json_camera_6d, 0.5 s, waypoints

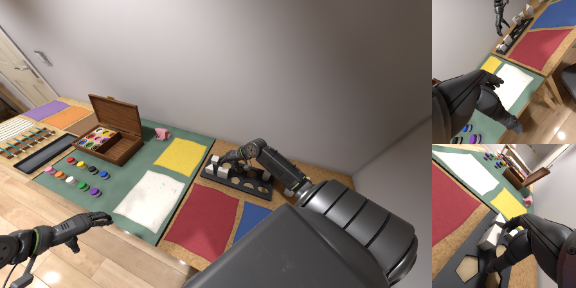R 70 115 732, 0 68 73, -91 -30 28, 76, tips 12 -5 105, 20 84 105, 6 84 105, -9 34 55, -18 33 50. L -389 290 459, 0 69 72, -60 58 -55, 81, tips 13 10 103, 18 -89 104, 3 -90 105, -11 -90 102, -24 -88 86. Base. Camera 1495, 0 -69 -72
{"right": {"position": [0.070, 0.115, 0.732], "rotation": [-0.412, 0.665, -0.623, -0.911, -0.299, 0.284], "gripper": 0.076, "thumb": [0.012, -0.005, 0.105], "index": [0.020, 0.084, 0.105], "middle": [0.006, 0.084, 0.105], "ring": [-0.009, 0.034, 0.055], "little": [-0.018, 0.033, 0.050]}, "left": {"position": [-0.389, 0.290, 0.459], "rotation": [0.801, 0.434, -0.412, -0.598, 0.579, -0.554], "gripper": 0.081, "thumb": [0.013, 0.010, 0.103], "index": [0.018, -0.089, 0.104], "middle": [0.003, -0.090, 0.105], "ring": [-0.011, -0.090, 0.102], "little": [-0.024, -0.088, 0.086]}, "base": [0.000, 0.000, 0.000]}

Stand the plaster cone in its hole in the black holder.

{"right": {"position": [0.267, 0.130, 0.720], "rotation": [-0.703, 0.517, -0.489, -0.711, -0.510, 0.484], "gripper": 0.076, "thumb": [0.012, -0.005, 0.105], "index": [0.020, 0.084, 0.105], "middle": [0.006, 0.084, 0.105], "ring": [-0.009, 0.034, 0.055], "little": [-0.018, 0.033, 0.050]}, "left": {"position": [-0.388, 0.290, 0.459], "rotation": [0.801, 0.435, -0.411, -0.598, 0.578, -0.555], "gripper": 0.081, "thumb": [0.013, 0.010, 0.103], "index": [0.018, -0.089, 0.104], "middle": [0.003, -0.089, 0.105], "ring": [-0.011, -0.090, 0.102], "little": [-0.024, -0.088, 0.086]}, "base": [0.000, 0.000, 0.000]}
